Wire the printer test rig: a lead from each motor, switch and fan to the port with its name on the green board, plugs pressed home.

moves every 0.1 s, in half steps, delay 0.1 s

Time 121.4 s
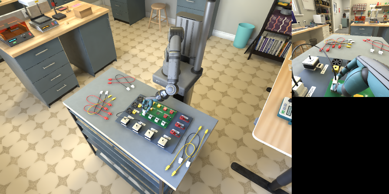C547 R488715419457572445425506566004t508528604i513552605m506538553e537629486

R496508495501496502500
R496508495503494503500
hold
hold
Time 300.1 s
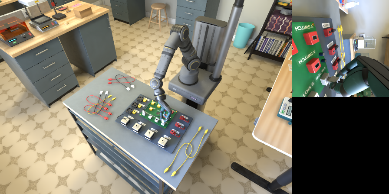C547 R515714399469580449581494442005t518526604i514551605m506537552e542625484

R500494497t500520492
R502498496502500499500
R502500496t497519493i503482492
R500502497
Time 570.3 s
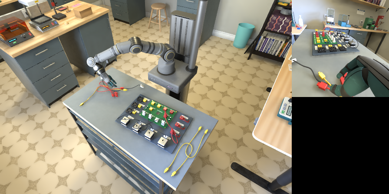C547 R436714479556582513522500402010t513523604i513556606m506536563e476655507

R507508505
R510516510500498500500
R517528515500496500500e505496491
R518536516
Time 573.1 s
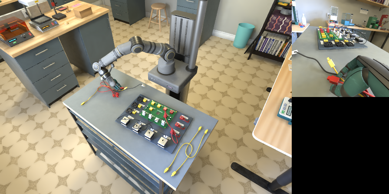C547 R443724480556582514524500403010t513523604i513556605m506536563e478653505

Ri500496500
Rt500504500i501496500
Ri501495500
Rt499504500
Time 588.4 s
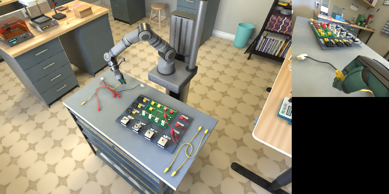C547 R451720489542591503508500400000t512533604i514542605m506537554e491635510

R482514532500470500500
R481514531500470500500
R481512528500472500500
R483512524500476500500
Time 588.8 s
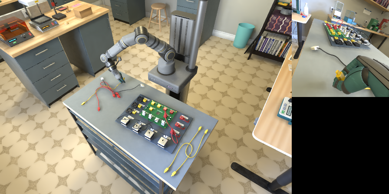C547 R449723495541591511526500403000t512534604i514542605m506537555e486640509

R490508519500482500500
R494506512501488502500
R497502505
hold
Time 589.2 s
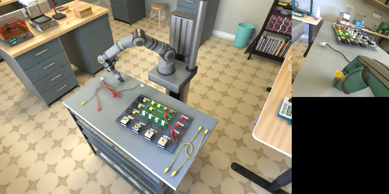C547 R446724499539591516538500408000t512534604i514542605m506537555e483644509

Rt501505499i501493498
Rt500507498i501492497m500500499
Rt501508498i502490496
Rt500504499i501495498
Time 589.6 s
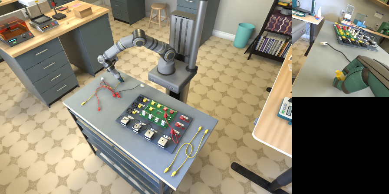C547 R446724499538591517539500408000t512534604i514543605m506537555e483644509

Rt500500499i500501500m500500501
Rt500499500i499502500m500500501
Rt500498500i499502500
Rt500497500i500502500
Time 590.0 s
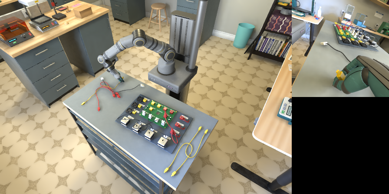C547 R446724499538591517539501408000t512534603i514544605m506537555e483644509

Rt500496500i500503500
Rt500488501i499512500m500499502
Rt500480500i499520499m500499503
Rt500477500i499522498m500500503
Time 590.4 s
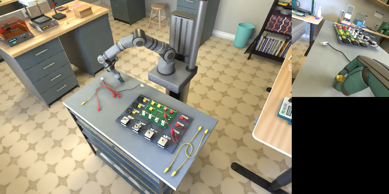C547 R446724499538591517539501408000t513531603i514547605m506537555e483644509

Rt500479499i499518498m500500502
Rt500486499i500506500m500500505
Ri500497502
Rt499502501i500493502
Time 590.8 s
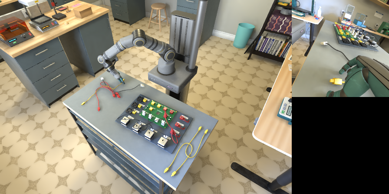C547 R446724499538591517539501408032t513508603i513569603m506536559e483644509

Rt500509501i500493501
Rt500511501i500493500
Ri500494500
Ri500495500
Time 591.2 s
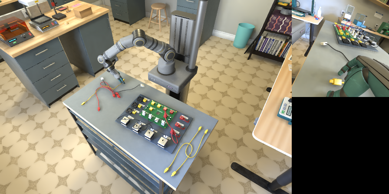C547 R446724499538591516539500408025t513512604i513564605m506536562e483644509

Ri500495500
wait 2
R498500501
R498498501
R494488499i499499499
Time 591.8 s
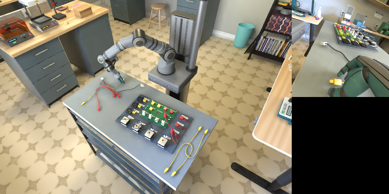C547 R446724499538591516539500408019t513516604i513560606m506536562e483644509

R492474496
R484454493i500503500
R476436489
R471428487500502500500
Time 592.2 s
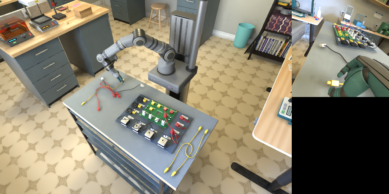C547 R444719498538591517539501408019t513516604i513560605m506536562e483642510

R475432485499506506500
R486452483497514513500i500501500
R499478483498522523500
R509498482499528527500
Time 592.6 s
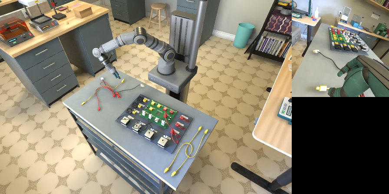C547 R440709496536592515535501407020t513517604i513561605m506536562e485640511

R512510480501532527500
R514514479503534526500e561456499
R514516479506536523500
R515516477508538519500
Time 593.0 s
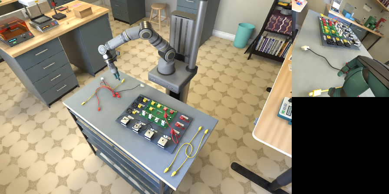C547 R442710492523597510517506402020t513517604i513562605m506536562e495632512

R514516476510538515500
R512514477509534511500
R508510481508528507500
R506506488505518503500
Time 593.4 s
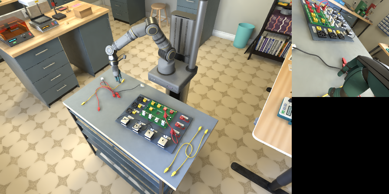C547 R444713488515598511491512401020t513517604i513562605m506536562e505626513

hold
hold
hold
R510498500498498494500
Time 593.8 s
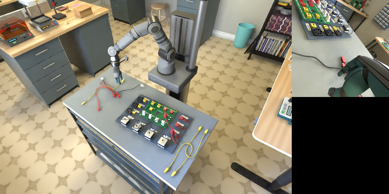C547 R445714487515598512485514402020t513517604i513562605m506536562e506625513

R522494498494498489500
R543486496490494482500
R560482495487490474500
R575478494486488467500
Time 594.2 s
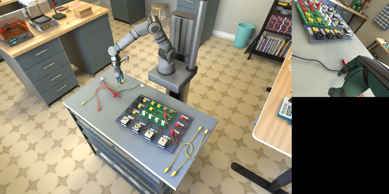C547 R448713487520598509487512402020t513517604i513562605m506536562e507625514

R579478493487486464500
R581478491487486464500
R576482492488486466500
R567496494490488469500
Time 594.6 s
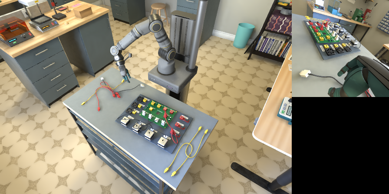C547 R465708485540592503498504400020t513517604i513562605m506536562e509624516

R555510494493490475500
R537522498
R522526498
hold
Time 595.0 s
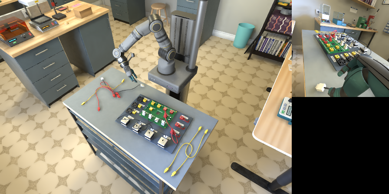C547 R474710484552586502504500400020t513517604i513562605m506536562e508624515

R502510499
R500502500
hold
hold
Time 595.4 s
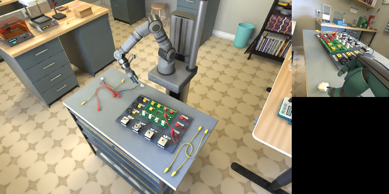C547 R475712484552586502503500400020t513517604i513562605m506536562e508624515

R507508499
R516518500
R527532501500500503500
R531540500
R527542501
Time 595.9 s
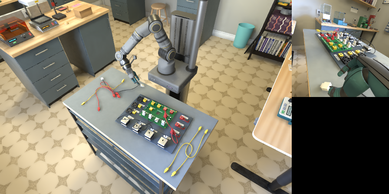C547 R477714484552586502503500400020t513517604i513562605m506536562e508624515

R516538500
R507528499
R503520500
hold
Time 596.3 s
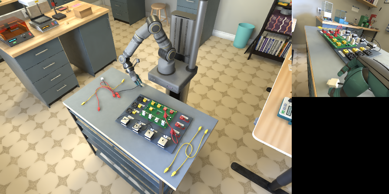C547 R481722484551586502503500400020t513517604i513562605m506536562e506625513

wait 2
Rt500502500i500497500
Rt500504500i500495500
hold
Rt500504501i500495500
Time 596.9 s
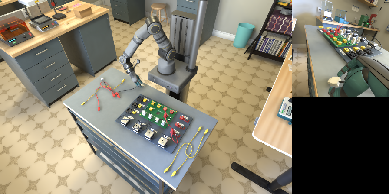C547 R481723485551586502503500400017t513518604i513560605m506536562e506625513

Ri500495500
Rt500503500i500495500
Rt499505500i500495500
Rt499505500i500495500
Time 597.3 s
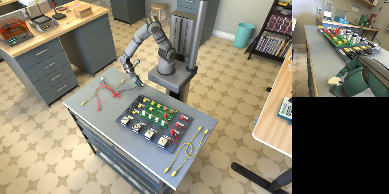C547 R481723485551586502503500400010t513522605i513553605m506536562e506625513

Rt500505500i501494500
Rt501503499i501496499
Rt501508497i501491496m500500498
Rt501513495i502487494m500500497
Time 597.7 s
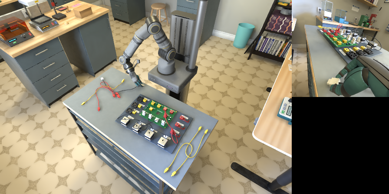C547 R481723485551586502503500400007t513524605i513551606m506536562e506625513

Rt501514496i502487495
R499492498t501514496m500500497
R497482500m500500497
R490464500
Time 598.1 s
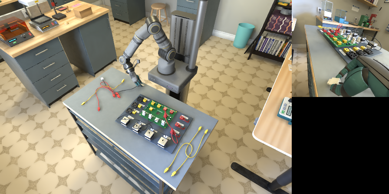C547 R481722485551586502503500400006t513525604i513550605m506537559e506625513

R480452501m500500497
R474448500
R477454500
R484470500m500500498
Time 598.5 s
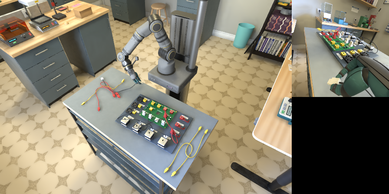C547 R478714485551586502503500400006t513525604i513550605m506537556e510623516

hold
hold
Rm500501498
hold
R497498500t502516495i503485494
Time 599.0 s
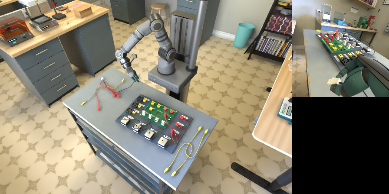C547 R477711485551586502503500400006t513525604i513550605m506537553e510623516

R490492498500504497500t502519494i503482493
R482480497501512494500t502520493i503481492
R465464495502522490500
R451452493503532485500
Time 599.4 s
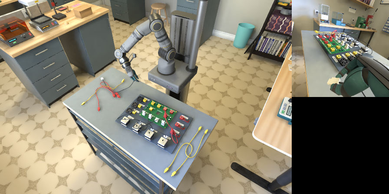C547 R475709484553585500499500400006t513526604i516550605m506538553e510623516

R442444493503538482500
R441440491502540480500t507518494i496481491
R441438491500540482500
R440438490500542482500t511518494i497480491
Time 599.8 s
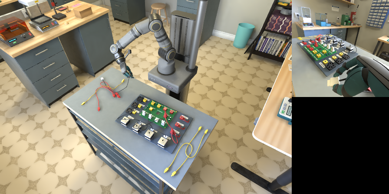C547 R466699483560579489477504403004t509527604i517550605m506538553e509624517

R438438491499542483500i502481492
R440436492497542484500i503482493
R440434492497542484500t501520492
R441434491499544486500
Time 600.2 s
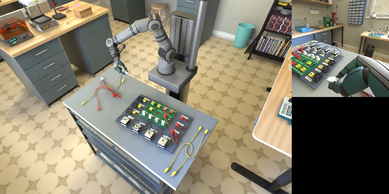C547 R455688480563573473454507412005t519526604i513550605m506538552e508624518

R441434491497544487500t497519493i504481492
R442432493496544488500
R442432493497544490500t496517494i504480491
R441432491497544490500
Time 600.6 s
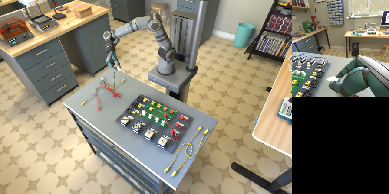C547 R443674478558566453430511429005t518527604i513551606m506538552e509623519

R443430490498544491500
R441430491497544493500
R441430491498544494500
R443430490498544494500
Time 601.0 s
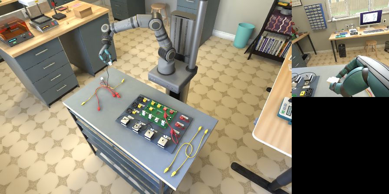C547 R432661476547563438415514450006t515526604i513550605m506538552e510623520

R443430490499544493500
R446432490498544494500
R454444491499536496500
R467460494497526497500
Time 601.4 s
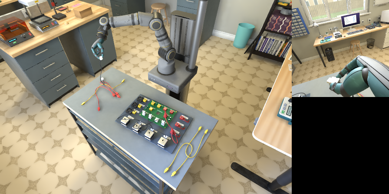C547 R423651474533561428406517471006t515526604i513550605m506538552e510623519

R481478495499514498500t499519493
hold
hold
hold
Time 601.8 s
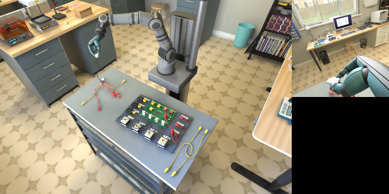C547 R420647474528560425404518479006t514526604i513550605m506538552e510623519

hold
hold
hold
hold
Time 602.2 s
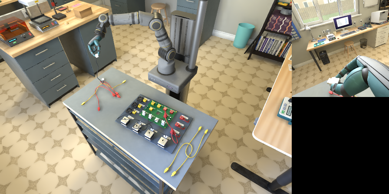C547 R420647474528560425404518479006t513525604i513550605m506538552e510623519

hold
hold
hold
hold
